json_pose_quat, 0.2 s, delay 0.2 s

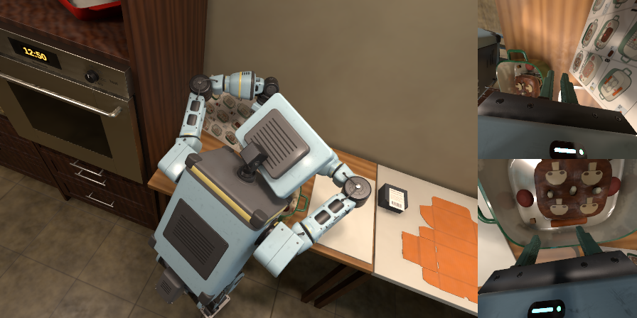R 403 -14 1018, -8 1 -100, -49 87 5, 70. L 457 236 1114, -31 5 -95, 94 16 -30, 15. Base. Camera -431 -294 2081, 54 34 -77, 67 -73 15
{"right": {"position": [0.403, -0.014, 1.018], "rotation": [0.037, 0.254, -0.966, -0.016], "gripper": 0.070}, "left": {"position": [0.457, 0.236, 1.114], "rotation": [0.137, -0.642, -0.750, 0.082], "gripper": 0.015}, "base": [0.000, 0.000, 0.000]}

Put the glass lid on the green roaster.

{"right": {"position": [0.519, 0.018, 0.999], "rotation": [-0.050, 0.341, -0.937, -0.049]}}
